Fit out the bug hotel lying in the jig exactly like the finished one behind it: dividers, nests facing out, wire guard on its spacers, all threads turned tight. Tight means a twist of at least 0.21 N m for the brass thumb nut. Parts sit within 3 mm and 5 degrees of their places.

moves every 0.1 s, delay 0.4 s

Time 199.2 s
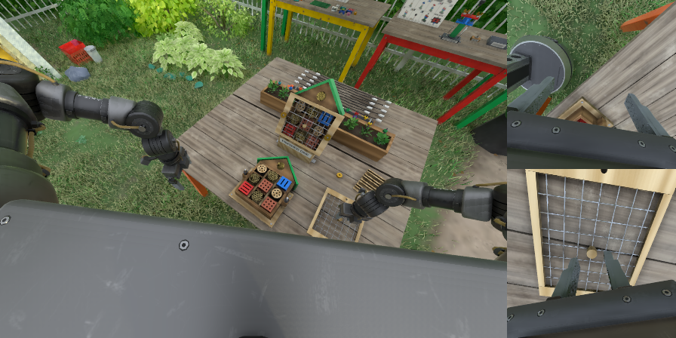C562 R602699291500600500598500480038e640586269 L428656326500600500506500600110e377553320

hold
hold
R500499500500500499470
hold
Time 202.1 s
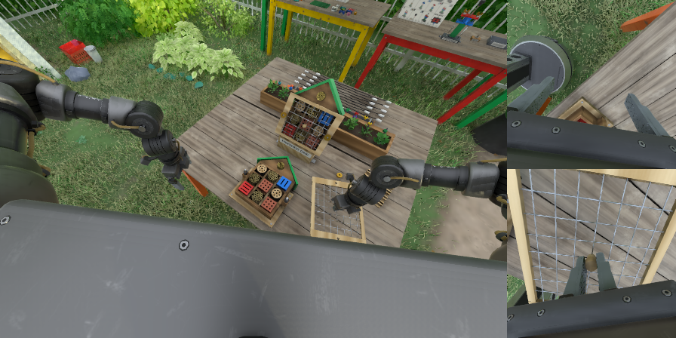C562 R586678298500600500598500519016e637576279 L428656326500600500506500600110e377553320

R453499519500481500500
R453499520500481500500
R452499520500481501500
R453498520501480501500
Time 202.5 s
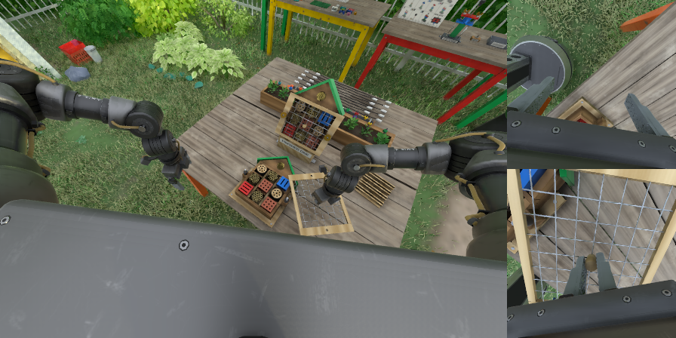C562 R567677306500600500589500546016e622577296 L428657326500600500506500600110e377553320

R454498519501480500500
R454499519500481500500e451497518
R454500519500481500500e450495516
R454501520500481500500
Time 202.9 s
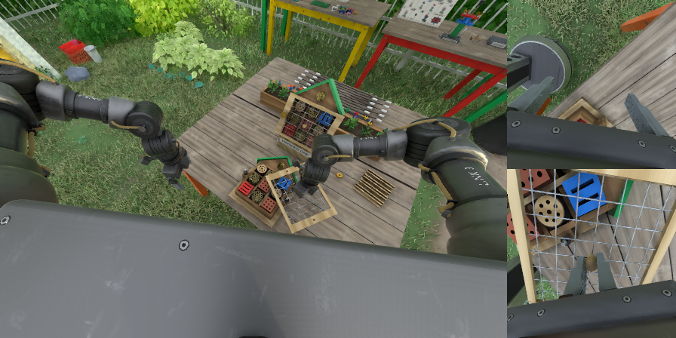C562 R547677314500600500573500569016e603579308 L428657325500600500506500600110e377553320

R455502519501481500500
R461505516501483500500
R471507512501487501500
R484506507500493501500
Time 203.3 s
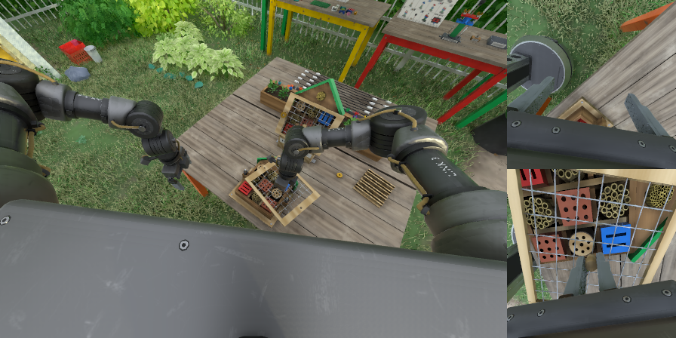C562 R528677322500600500550500587016e583578315 L428656325500600500506500600110e377553320

R495503503500497500500
hold
hold
hold
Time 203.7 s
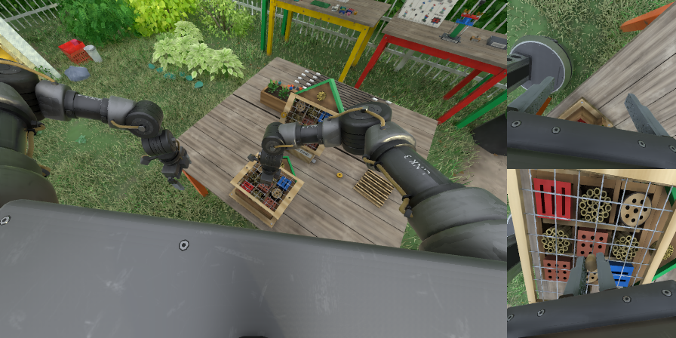C562 R513679329500600500530500596016e564578317 L428656326501600500506500600110e378553320

hold
R500500500
R501502500
R501503500
R500504500
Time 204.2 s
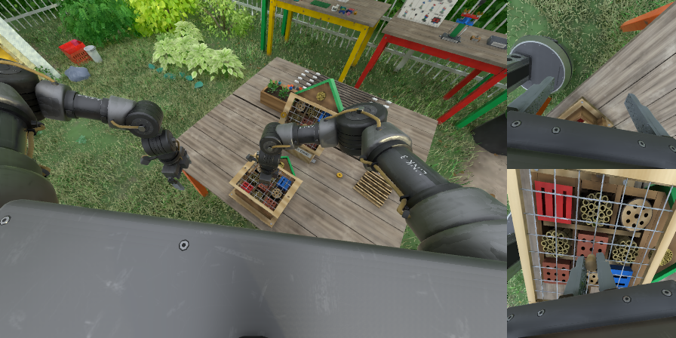C562 R513679329500600500529500596016e563578317 L428656326500600500506500600110e377553320

R500503500
R500503500
R500501499
R499501497
hold
